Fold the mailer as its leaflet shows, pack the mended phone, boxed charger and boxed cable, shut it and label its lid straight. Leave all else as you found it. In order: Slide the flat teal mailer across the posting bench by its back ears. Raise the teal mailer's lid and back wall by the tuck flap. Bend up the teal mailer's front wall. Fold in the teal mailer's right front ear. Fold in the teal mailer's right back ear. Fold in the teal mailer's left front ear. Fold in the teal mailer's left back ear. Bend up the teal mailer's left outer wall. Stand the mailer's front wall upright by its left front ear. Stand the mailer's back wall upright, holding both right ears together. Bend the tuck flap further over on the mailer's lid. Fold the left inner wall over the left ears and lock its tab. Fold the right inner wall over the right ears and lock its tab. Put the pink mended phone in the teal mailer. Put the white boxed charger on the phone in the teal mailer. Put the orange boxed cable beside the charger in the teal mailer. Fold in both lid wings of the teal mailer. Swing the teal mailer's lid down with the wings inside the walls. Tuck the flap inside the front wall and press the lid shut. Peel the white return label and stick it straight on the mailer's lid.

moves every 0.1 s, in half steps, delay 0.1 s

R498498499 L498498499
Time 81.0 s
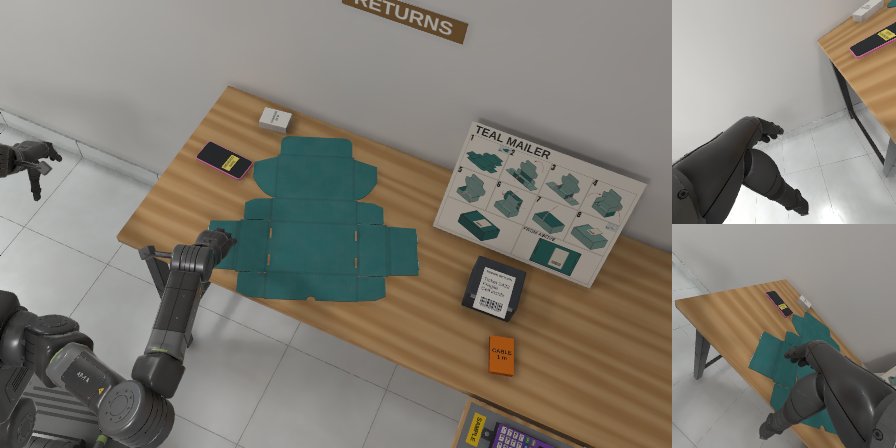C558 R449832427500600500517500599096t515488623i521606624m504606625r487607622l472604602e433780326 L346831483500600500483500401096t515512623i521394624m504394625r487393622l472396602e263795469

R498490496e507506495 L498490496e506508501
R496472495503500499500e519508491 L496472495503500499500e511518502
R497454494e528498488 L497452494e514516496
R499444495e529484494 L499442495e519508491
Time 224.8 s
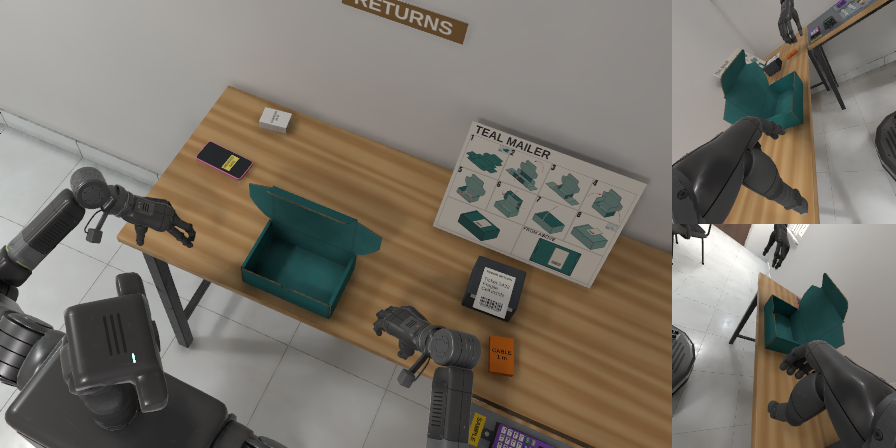C558 R550829380494599508436490576049t515515624i521579626m504579625r487580622l472581610e558802287 L423829439510599499401510500096t515511623i524397625m506394626r490460576l479463577e341811394

Lr500499497l500499496
Lr500500498l501500498
Ll501500498
Lr500500499
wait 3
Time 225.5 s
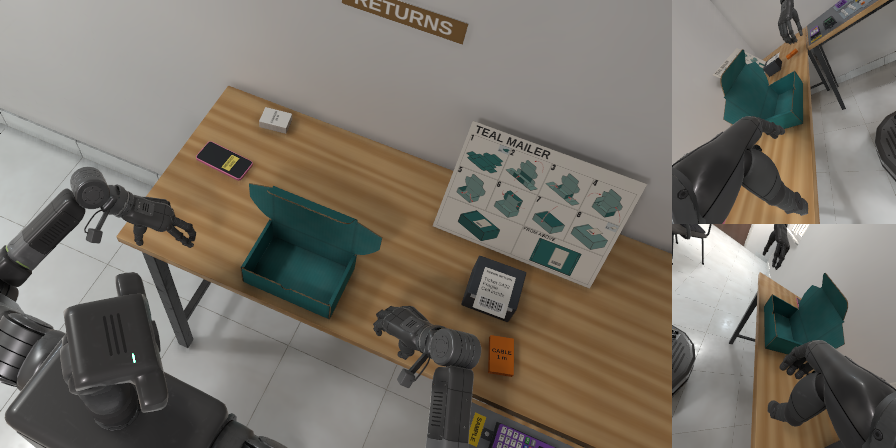C558 R550829380494599508436490576049t515515624i521579626m504579625r487580622l472581610e558802287 L423829439510599499401510500096t515512623i523396625m506394626r490460566l479461560e341811394

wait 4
L499502534499482502500t500495502i500502501m500502500
L497504568499466502500i500503501m500505500
L497506589499458502500
L498508591499458502500t500497501i501500500m500499500
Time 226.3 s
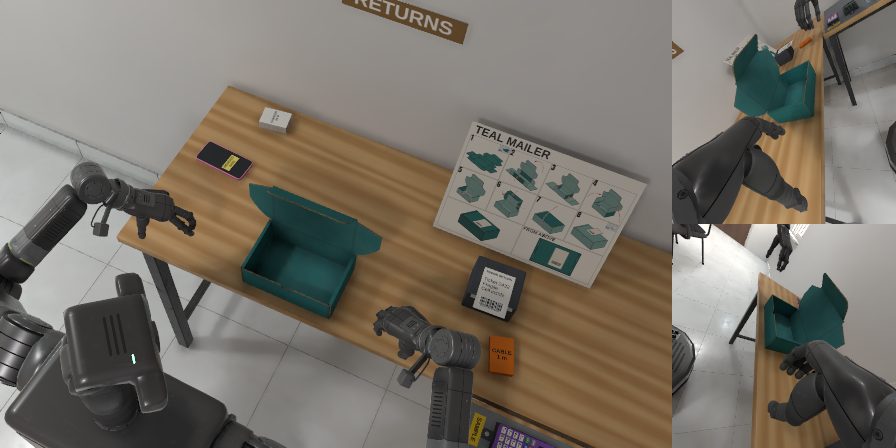C558 R549829380494599508436490576049t515515624i521579626m504579625r487580622l472581610e558802287 L422830447509600500402509485096t515508624i523398626m506397625r490460566l479461560e343811395

L499508590498458503500t500491502i500502501m500501501r500500499l500499499
L499506590500458504500t501500500i500499500m500501500r500500501l500499500
L497506589500458504500t500493501i500503501m500506500r500500499l500500499
L497506589501458503500t500486502i500506502m500510500r500500497l500500497
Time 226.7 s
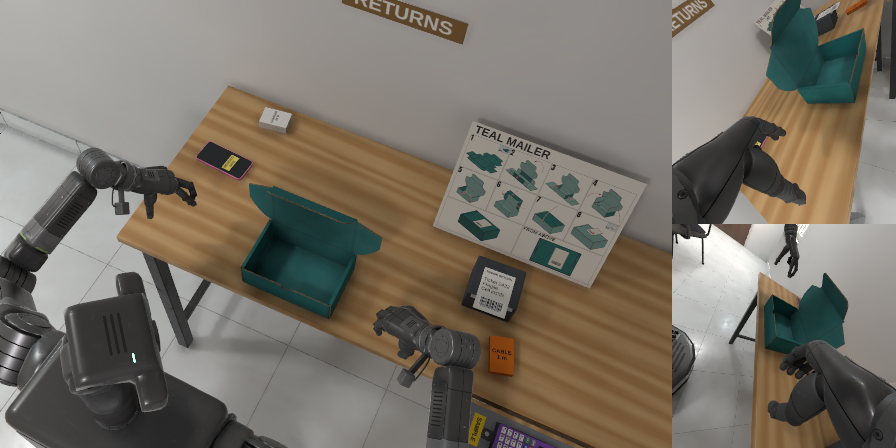C558 R550829380494599508436490576049t515515624i521579626m504579625r487580622l472581610e558802287 L422831466507600501410506458090t515503625i524399626m506398626r490460566l479460559e349811401

L499508590501458503500t500479502i499510502m500512500r500500497l501500497
L499506590501458503500t500507499i500497499m500498500r500500501l500500501
L497506589501458503500t500516497i500494498m500492499r500500502l500500502
L497506589501458503500
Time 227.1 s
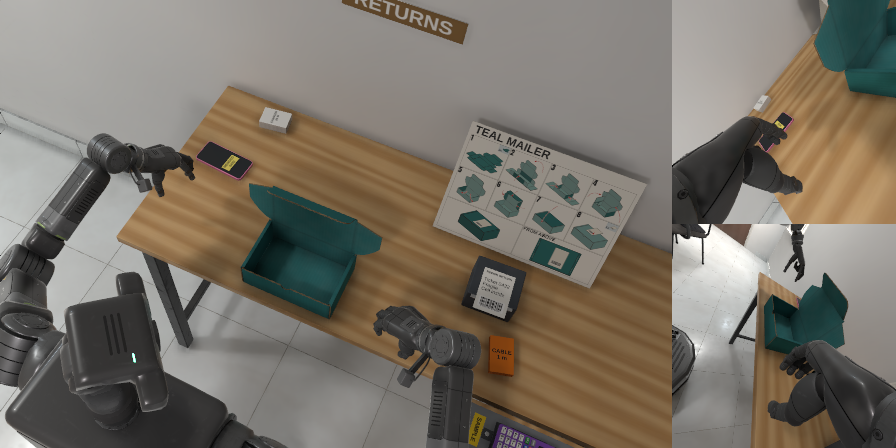C558 R550829380494599508436490576049t515515624i521579626m504579625r487580622l472581610e558802287 L421833484505600502426505433075t515495627i523403627m506405626r490460564l479461558e357810407

L497506589498458503500r500500501l500500501
L497506589498458503500m500499500
L499506590501458503500
L497506584501460503500
